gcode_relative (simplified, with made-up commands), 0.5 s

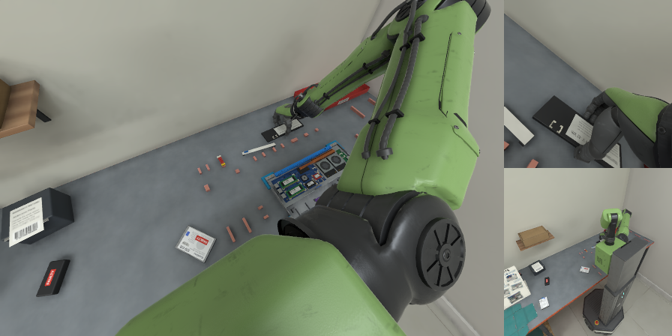R 495 -430 15, 1 -6 -100, 100 -4 1, 51, tips 15 8 124, 23 74 125, 6 74 125, -10 40 60. Base. Camera 106 -35 565, 44 -27 -86, -53 -85 0

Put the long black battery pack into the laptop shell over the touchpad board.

G91 G1 X-0.5 Y0.1 Z7.6 A0.0 B0.0 C0.0 S35.5
M100 (ring) 0.0 1.4 -2.4
